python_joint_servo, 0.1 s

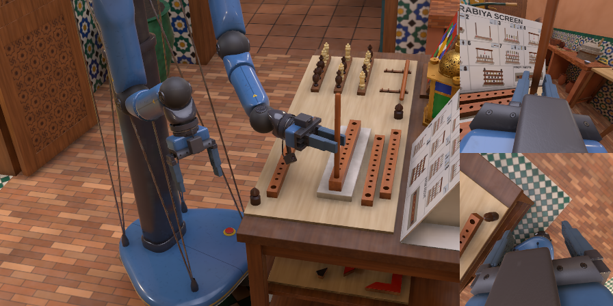R joints 23 -4 127 0 -106 0, 417 -358 967, 27 -11 -96, -39 -92 0, 94. L joints -41 23 60 -100 -38 102, 670 -124 1012, 100 -7 0, -7 -100 0, 28. Torso joints 741. Base. Camera 1274 -1318 1890, -51 65 -55, 82 57 -8
right.servo_j([0.401, -0.067, 2.208, 0.001, -1.843, 0.004])
right.gripper.move(0.094)
left.servo_j([-0.722, 0.408, 1.040, -1.738, -0.660, 1.776])
left.gripper.move(0.028)
torso.move(0.741)
base.move(0.000, 0.000, 0.000)

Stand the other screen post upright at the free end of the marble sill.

right.servo_j([0.401, -0.068, 2.209, 0.001, -1.843, 0.004])
left.servo_j([-0.727, 0.390, 1.076, -1.714, -0.662, 1.747])
